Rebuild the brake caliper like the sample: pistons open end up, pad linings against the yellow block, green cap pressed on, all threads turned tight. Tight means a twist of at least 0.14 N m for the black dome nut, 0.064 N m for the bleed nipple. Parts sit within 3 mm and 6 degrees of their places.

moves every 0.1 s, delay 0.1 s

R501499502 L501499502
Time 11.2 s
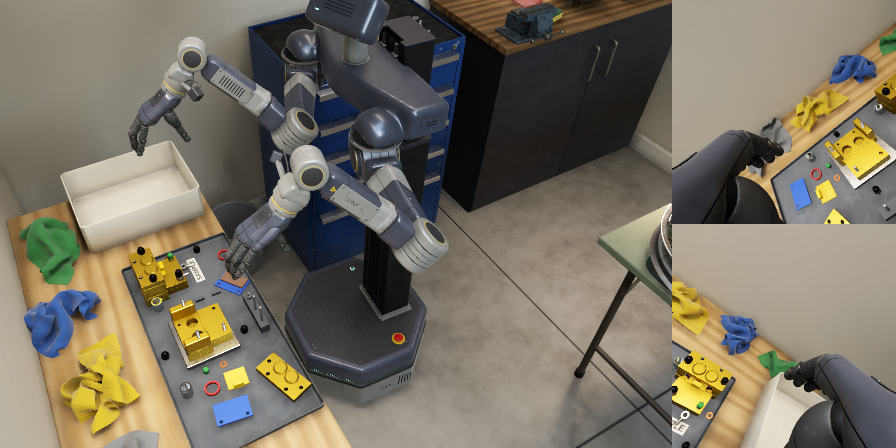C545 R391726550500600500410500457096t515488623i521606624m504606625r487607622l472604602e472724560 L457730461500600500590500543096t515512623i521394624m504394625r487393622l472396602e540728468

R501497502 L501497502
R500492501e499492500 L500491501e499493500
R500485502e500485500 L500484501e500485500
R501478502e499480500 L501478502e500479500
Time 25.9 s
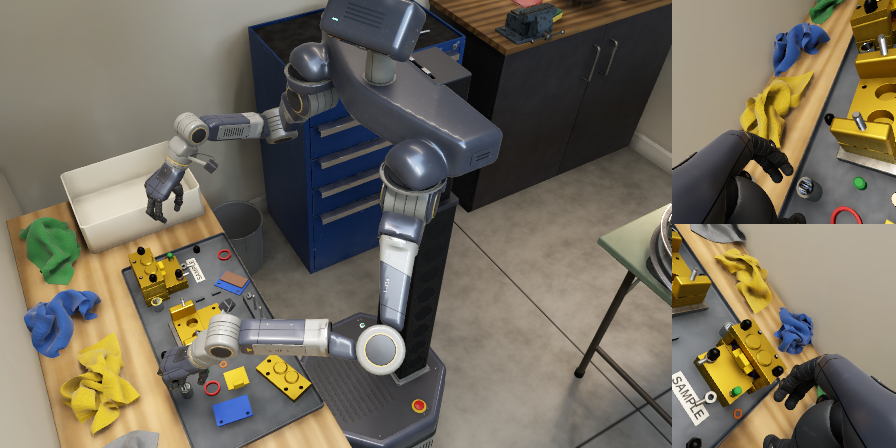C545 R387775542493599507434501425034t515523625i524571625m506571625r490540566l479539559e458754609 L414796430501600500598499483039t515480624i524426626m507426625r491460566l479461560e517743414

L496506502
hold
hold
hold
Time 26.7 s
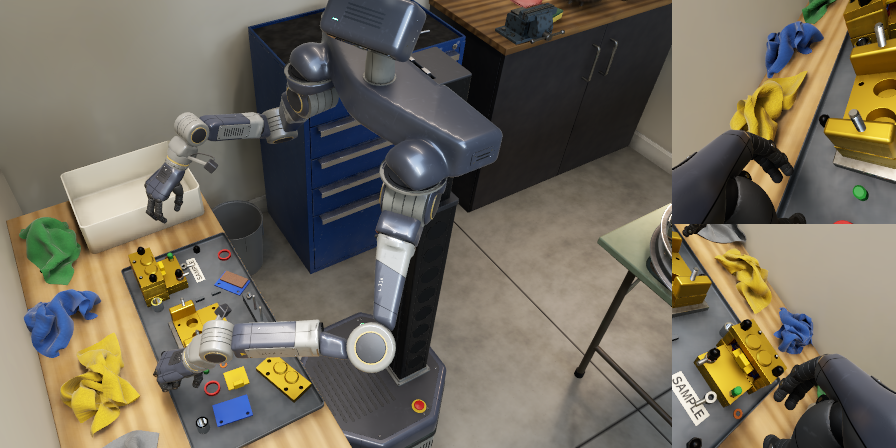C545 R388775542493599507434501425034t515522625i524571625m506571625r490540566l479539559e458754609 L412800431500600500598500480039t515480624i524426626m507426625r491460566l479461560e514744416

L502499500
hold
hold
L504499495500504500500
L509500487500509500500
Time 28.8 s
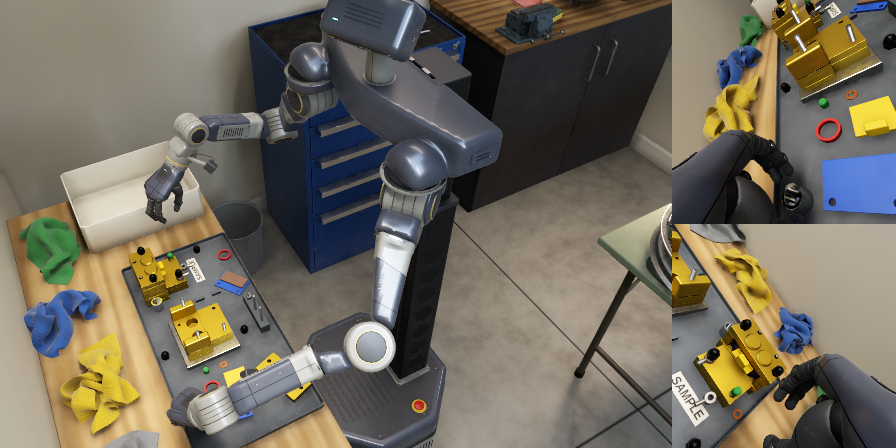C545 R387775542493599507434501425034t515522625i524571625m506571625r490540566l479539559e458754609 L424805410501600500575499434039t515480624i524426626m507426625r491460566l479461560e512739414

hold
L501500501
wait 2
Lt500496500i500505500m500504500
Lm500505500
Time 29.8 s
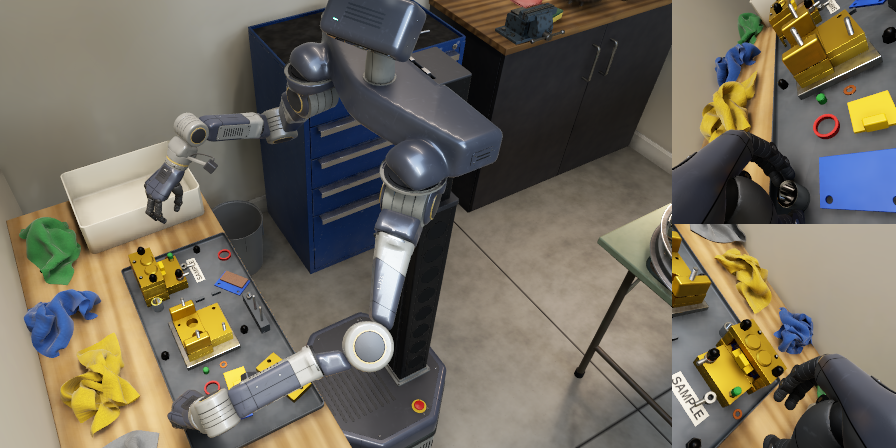C545 R387775542493599507434501425034t515522625i524571625m506571625r490540566l479539559e458754609 L424807410501600500575499434029t515476624i524432626m506431625r491460566l479461560e512740414

Lt500497500i500506500m500505500
Lt500499500i500501499m500505500
Lt500501500i500500499m500505500
Lm500505500
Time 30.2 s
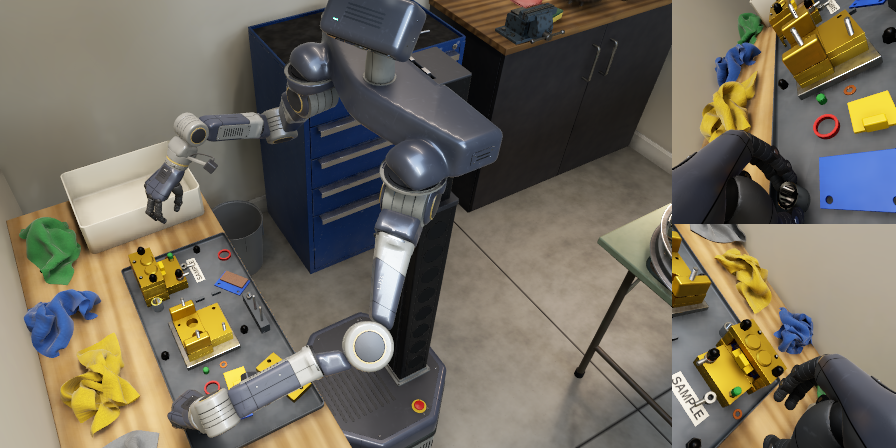C545 R387775542493599507434501425034t515522625i524571625m506571625r490540566l479539559e458754609 L424807410501600500575499434022t515474624i524437626m506437625r491460566l479461560e512740414

Lt500493499i499505499m500502499r500500499
Lt501482495i499509498m499505497r500500497l500500498
L501498501t501481495i499509498l501500497
L501492501t502480494i499509497m499507496r500500497
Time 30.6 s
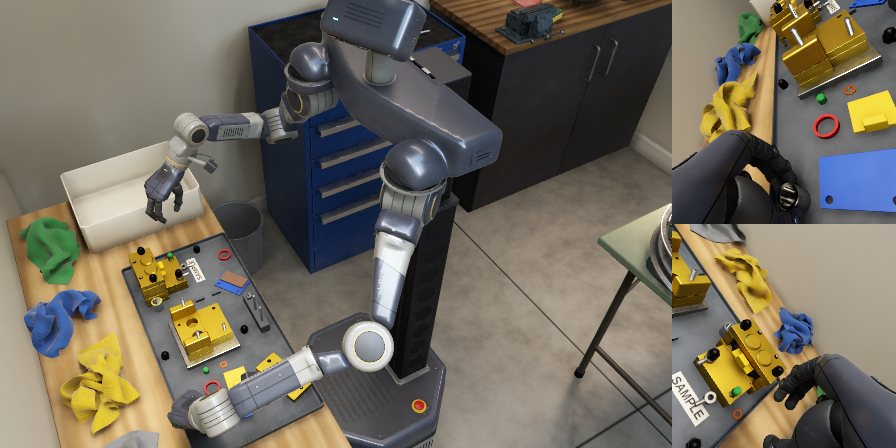C545 R387775542493599507434501425034t515522625i524571625m506571625r490540566l479539559e458754609 L424807410501600499575499434020t515474624i524438625m506439625r491460566l479461559e512740414

L501485502500499500500i498511496m500508496r499500497l501499497
L499478508500495500500t502480494i498512496m500509496
L497474517500489500500t502478493m500509496r500500497l500500498
L495473529500482500500t503475492i497513496m500511496r500500497l500500498e517497493
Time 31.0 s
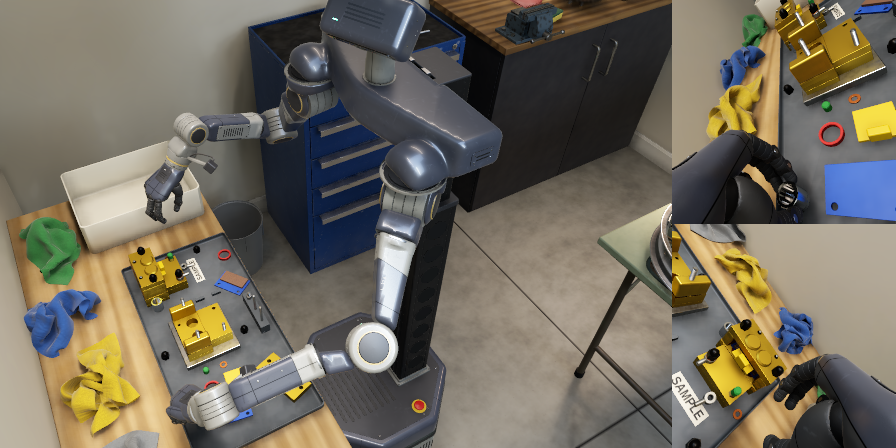C545 R387775542493599507434501425034t515522625i524571625m506571625r490540566l479539559e458754609 L423801411501600500577499436018t515472624i524439625m506439624r490460562l479460555e514739413

L493474539500476500500t503473490i497514495m500512495l500500498e515499495
L491475546500472500500i497515495r500499497l500499498e507511506
L490476549500471500500l500499498e497524519
L489474551500469500500r500499498e485532530
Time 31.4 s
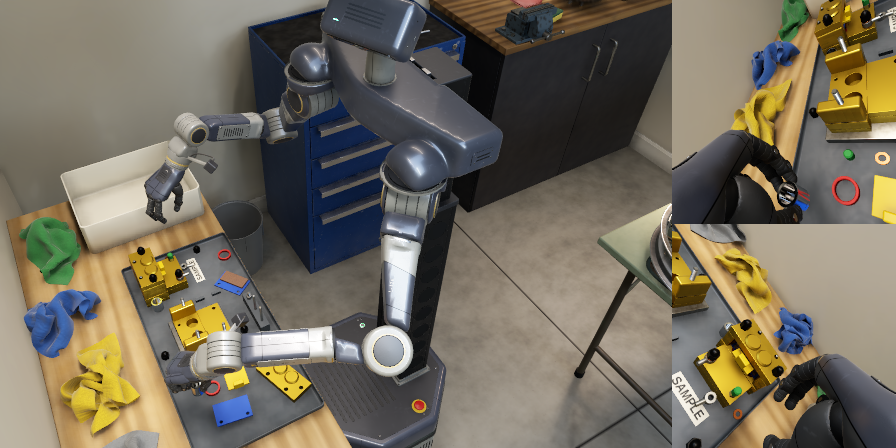C545 R387775542493599507434501425034t515522625i524571625m506571625r490540566l479539559e458754609 L420790427501600499594499466018t515472624i524438625m507439625r490460559l479460553e520741412

L488473553500465500500e472529534
L488473554500463500500
L488475554500464500500i497516494r499499499l500499499
L489484550500468501500
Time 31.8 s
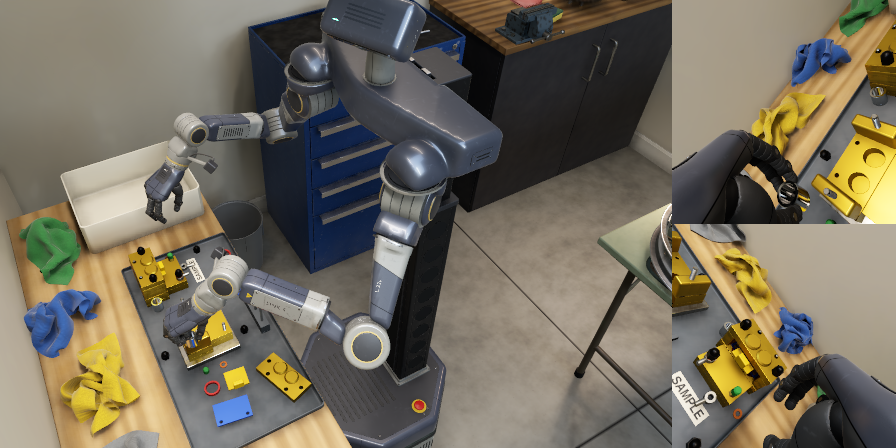C545 R387775542493599507434501425034t515522625i524571625m506571625r490540566l479539559e457754609 L415779450501600500599499516018t515471624i524438626m507439625r490459557l478459552e509752425

L491498542500473501500
L494512531500479500500
L497522520500486500500
L499528511500492500500e497504512
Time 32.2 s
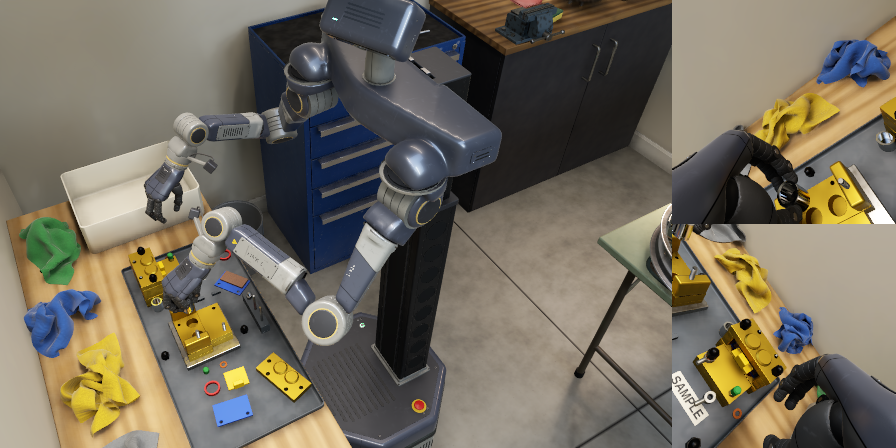C545 R387775542493599507434501425034t515522625i524571625m506571625r490540566l479539559e457754609 L410777469500600500584500555018t515471624i525439626m507439625r490458556l478458551e492751438

L500530506500496500500e502505507
L501527503500498500500
L501522502t504474491r500499499
L501514501
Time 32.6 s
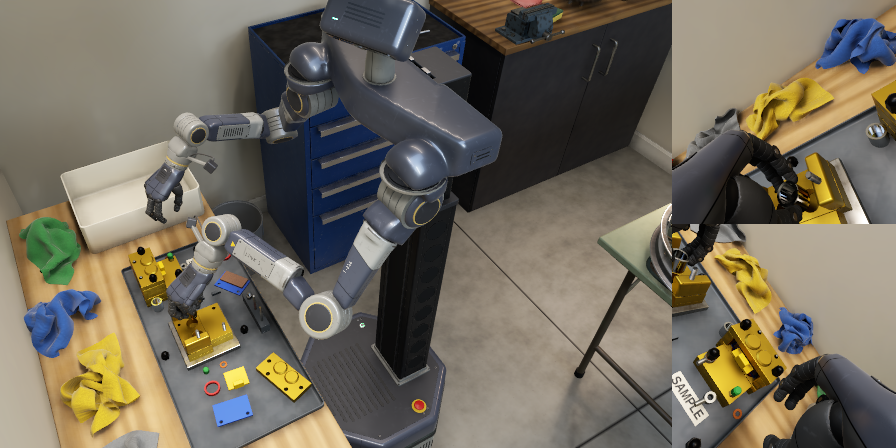C545 R387775542493599507434501425034t515522625i524571625m506571625r490540566l479539559e458754609 L410790473501600500579499562018t515471624i525439626m507439625r490458556l478458551e492753442

hold
hold
hold
L502499499
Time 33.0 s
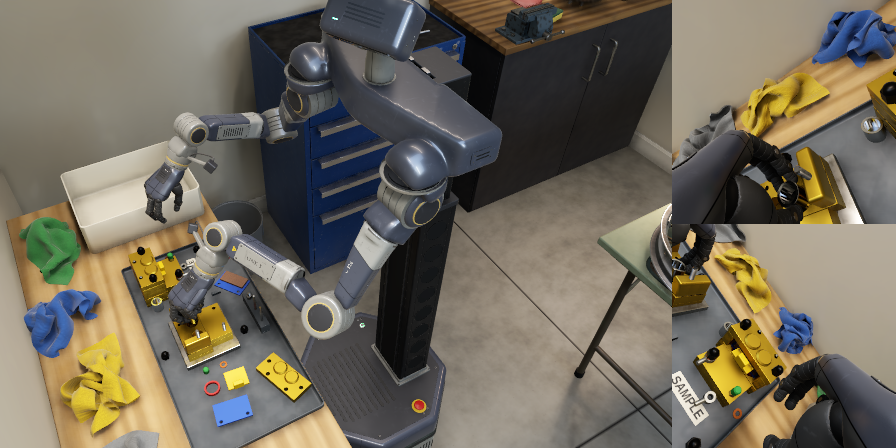C545 R387775542493599507434501425034t515522625i524571625m506571625r490540566l479539559e458754609 L410794473501600500579500562018t516472624i525439626m507439625r490457556l478458551e493754443

L502499499500499501500
L501500498502499503500
L501501497503500505500
L501503498502500504500
L501504499
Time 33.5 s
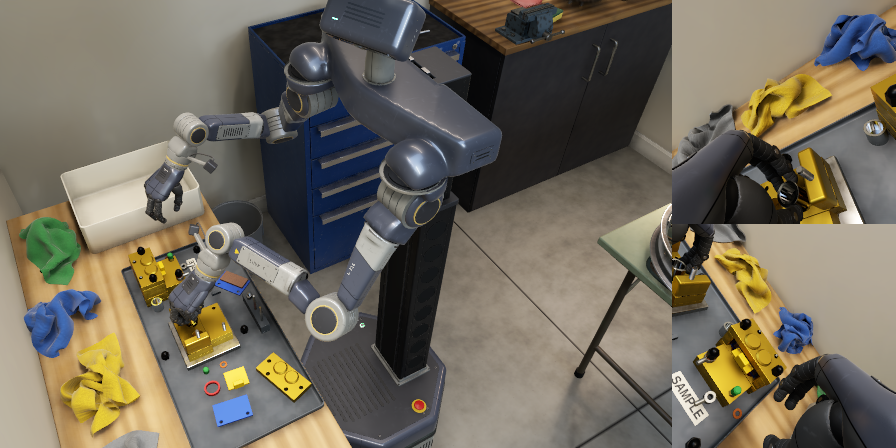C545 R387775542493599507434501425034t515522625i524571625m506571625r490540566l479539559e458754609 L409794473497600502578501562018t516472624i525439626m507439625r490457556l478458551e496756442

hold
hold
L502500500
L502501500t505465485i495521491m498516492
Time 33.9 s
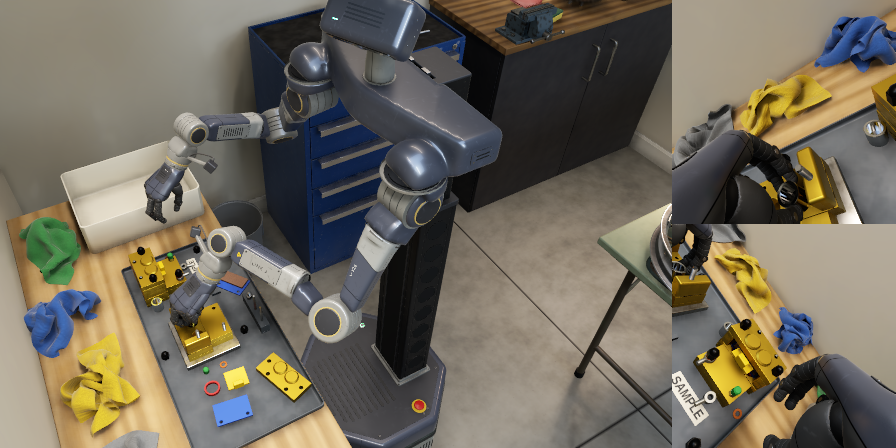C545 R387775542493599507434501425034t515522625i524571625m506571625r490540566l479539559e458754609 L409796472495600503578502563018t516472624i525439626m507439625r490457556l478458551e497757442

L501502500t506463483i495522490m498517491
L501504500
L502506500i498523490m500516492
L502507500
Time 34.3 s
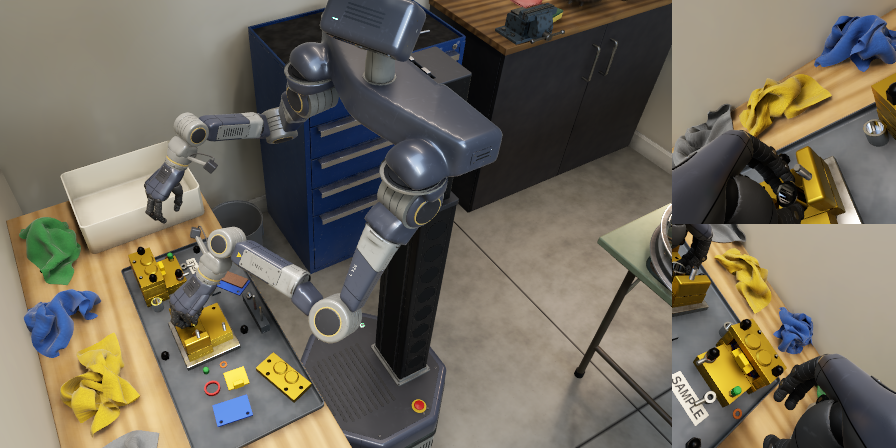C545 R387775542493599507434501425034t515522625i524571625m506571625r490540566l479539559e458754609 L409796472495600503578502563017t517471624i521438626m504440624r490457556l478458551e497757443

L502509500t502464484i500525490
L502510500
L502509500t498464484i503525489m502514493
L502507501t496464484i503526489
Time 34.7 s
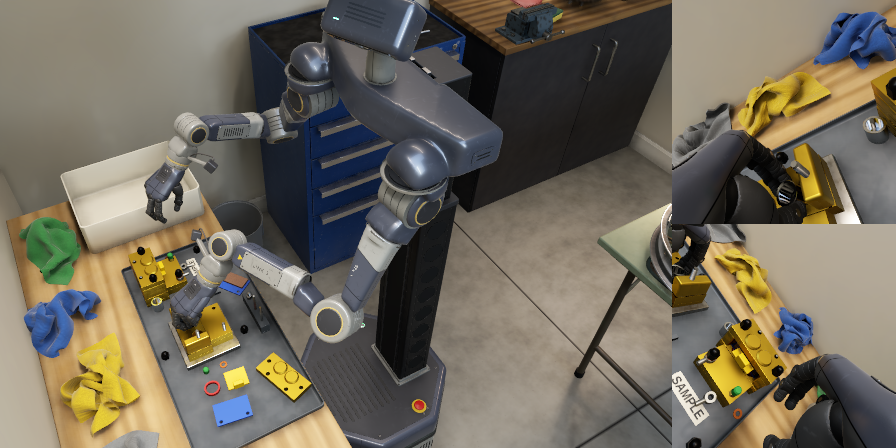C545 R387775542493599507434501425034t515522625i524571625m506571625r490540566l479539559e458754609 L409798472495600503578502562016t521471624i516437625m503442624r490457556l478458551e498757443

hold
hold
Lt496464483i493521490
Lt498472489i492515494m500513494
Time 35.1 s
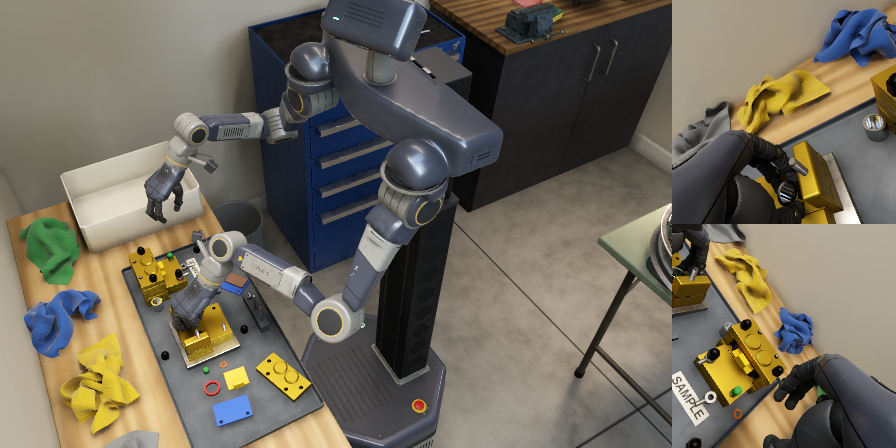C545 R387775542493599507434500425034t515522625i524571625m506571625r490540566l479539559e458754609 L409799472495600503578502563015t518471624i529442625m506440625r490457556l478458551e498758443

L501502500t501490498i498504499m500505499
L502499499t503501500i504501500m500501500
L502498499t503502500i503499500m500499500
L501496500t502503499i501497499m500497499
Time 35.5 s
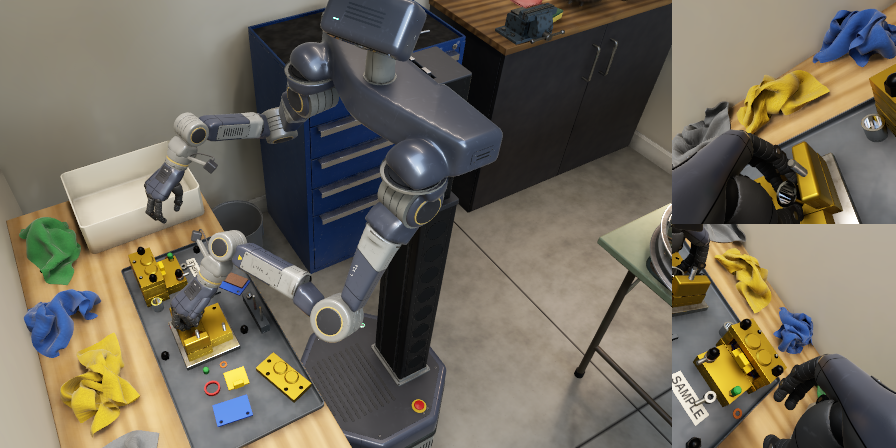C545 R387775542493599507434501425034t515522625i524571625m506571625r490540566l479539559e457754609 L409799472495600503578502563018t517472624i528439625m506438625r490457556l478458551e498758443

L501492501499500500500t501503499i501496499m500496499e495495497
L501489501499500499500t499506500i499490500m500491500r500501504l500502504
L501488500499500497500t498504501i497492501l500501503
L500489500498500496500t497501501m501495501r500502507l501502506
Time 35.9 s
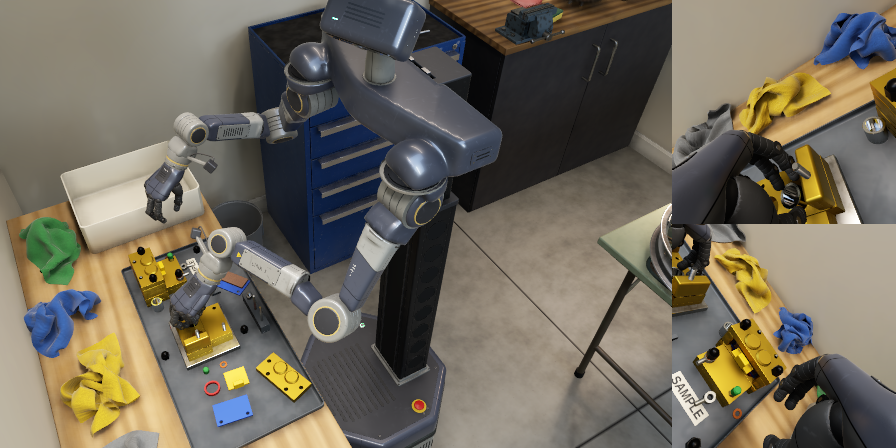C545 R387775542493599507434501425034t515522625i524571625m506571625r490540566l479539559e458754609 L409796473496600502578502563027t518476623i529435625m506434625r490458556l478458551e496756442

L500493501i496499500r500501504l501500503
Ll500500503
Li498500500r500500502l500500502
Lr500500502
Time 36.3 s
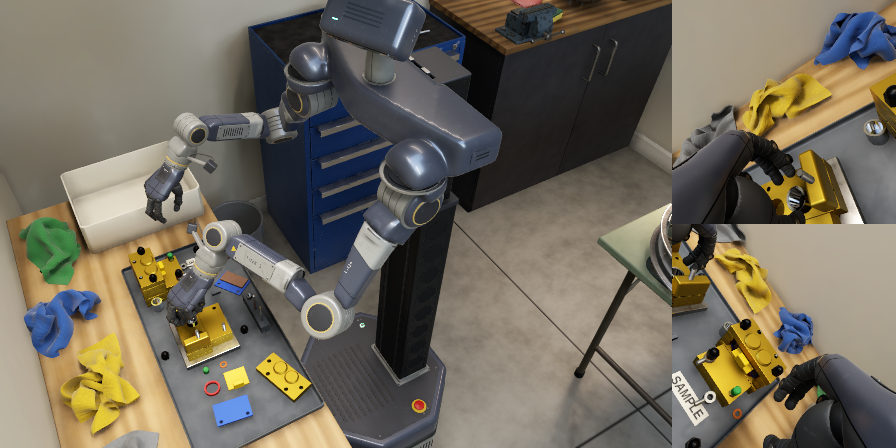C545 R387775542493599507434501425034t515522625i524571625m506571625r490540566l479539559e458754609 L409793473500600500578500563033t515477624i525429625m507429626r490459562l478460557e493754443

Lr500500502
Lr500500502l501500501
hold
hold
L502500499l500501501
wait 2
